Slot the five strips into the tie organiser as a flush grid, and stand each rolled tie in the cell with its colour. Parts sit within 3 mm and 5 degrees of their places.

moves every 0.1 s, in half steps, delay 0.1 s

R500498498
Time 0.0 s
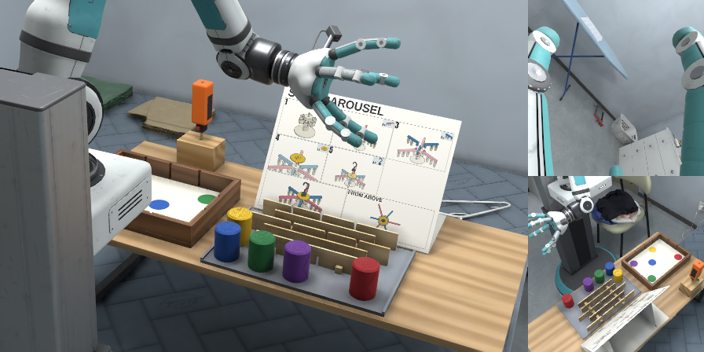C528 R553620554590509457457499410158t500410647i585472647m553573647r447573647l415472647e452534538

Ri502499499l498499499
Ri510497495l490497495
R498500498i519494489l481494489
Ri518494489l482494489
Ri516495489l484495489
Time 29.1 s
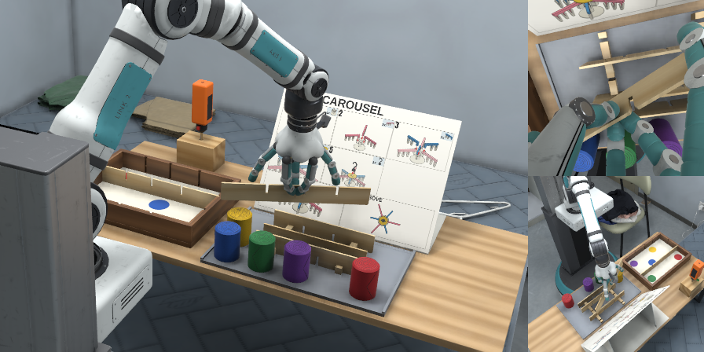C528 R527698622499599512508512401003t500492646i589471645m507508648r494508648l410471645e466585552

R441498517502444502500
R439498517498444500500
R439496517496446498500
R441496519492446497500
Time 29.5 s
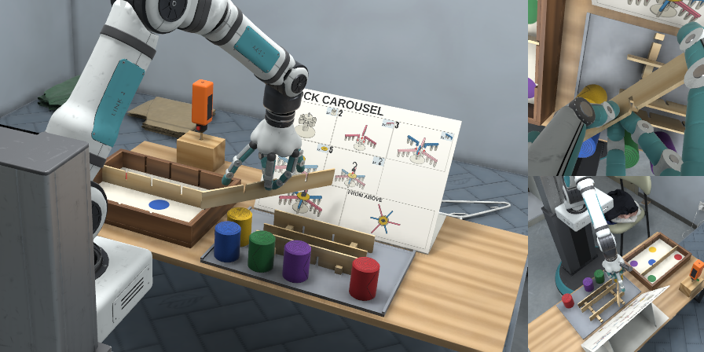C528 R513698626494599511548512413003t500492646i589471645m507508648r494508648l411471645e461583552

R441498519491446495500
R441500519491446491500
R441498517491446489500
R441498517492448487500
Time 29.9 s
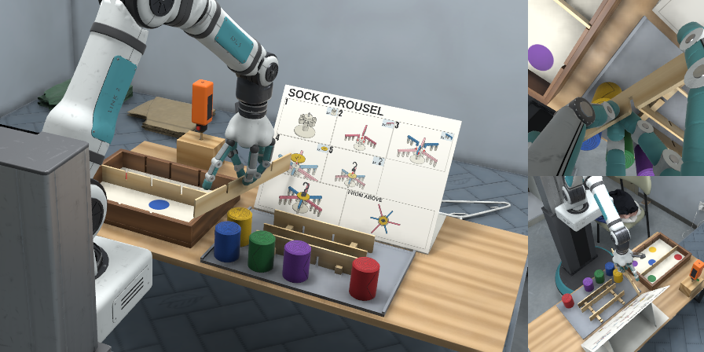C528 R500698630497600501580503440003t500492646i589471645m507508648r494508648l411471645e456582555

R441498517492448485500
R439500517492448485500
R442500515494448483500
R442500515498448484500
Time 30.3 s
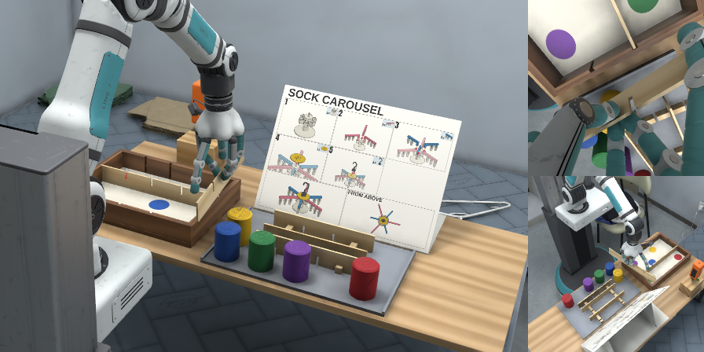C528 R487698634509599496597490477003t500492646i589471645m507508648r494508648l411471645e448581557

R442500515500448486500
R442502515500448488500
R442502515501446492500
R442502515503446494500
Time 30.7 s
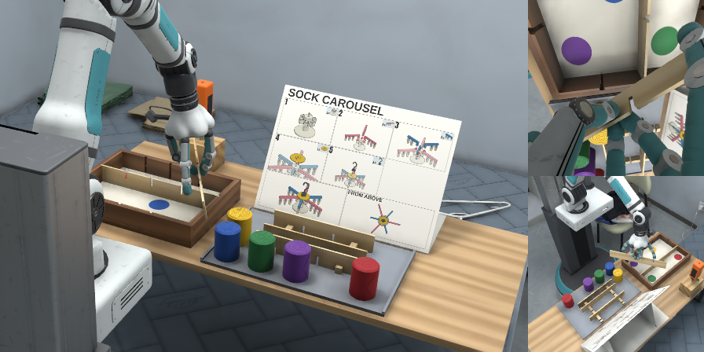C528 R474699638521598502596479518003t500492646i589471645m507508648r494508648l411471645e441579556

R444504515502446498500
R444504515500446502500
R444504515497446506500
R444506515495448507500r505493495
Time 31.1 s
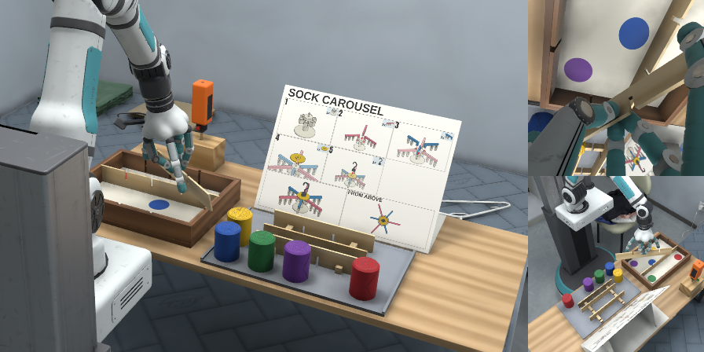C528 R461700642519598511580478556003t500492646i589471645m507508648r494508648l411471645e436578554

R448508516491450511500
R452508514486452512500
R460510513487458510500
R468512510487468510500
